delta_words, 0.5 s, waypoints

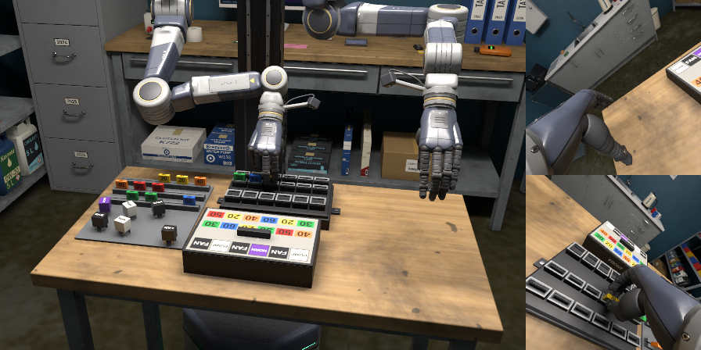R 24 614 1166, 0 100 -5, -18 -5 -98, 2, tips 15 38 123, 23 54 125, 6 54 124, -10 43 57, -22 41 52. L 318 494 936, -1 100 0, 17 0 99, 96, tips 15 12 123, 21 -106 124, 4 -106 125, -13 -107 122, -28 -104 102. Base. Camera 1566, 0 46 89, 100 0 0

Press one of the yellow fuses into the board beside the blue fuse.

R left 2 down 12 away 2 tipaway 1 ccw 1 close 2t504531485i497484493m498485492r500500499l500500499 L down 1 near 2 tipaway 0 B501500500
